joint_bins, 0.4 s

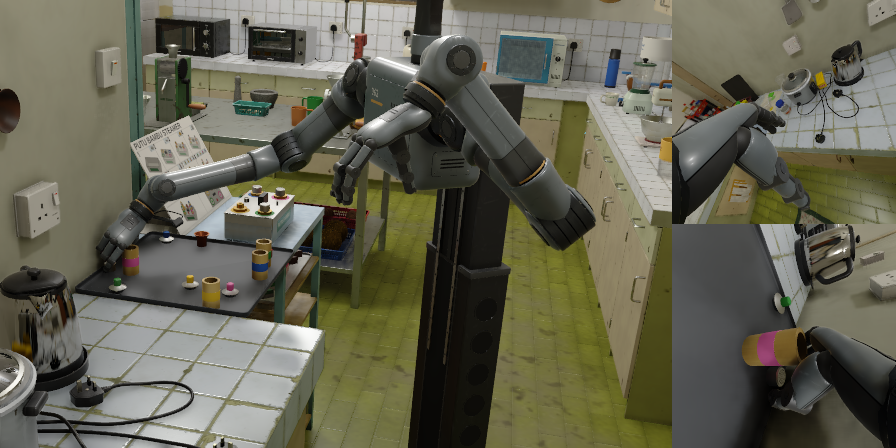R joints 23 37 -19 65 62 -35 -72, 681 -396 27, 45 -30 -84, 57 82 1, 24, tips 17 18 123, 26 74 125, 6 44 75, -13 41 67. L joints -14 63 55 131 81 -102 16, 381 472 458, 0 0 -100, -100 0 0, 96, tips 17 13 122, 29 -106 123, 6 -107 125, -18 -107 121. Torso joints 799. Base. Camera 879 1476 791, -38 -87 -33, -92 38 5

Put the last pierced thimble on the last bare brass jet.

128 128 128 128 128 128 128 38 128 130 128 128 123 128 128 128 128 128 128 128 128 128 128 128 128 128 128 255 128 128 128 128 128 128 128 128 128 128 128 128 128 128 128 128
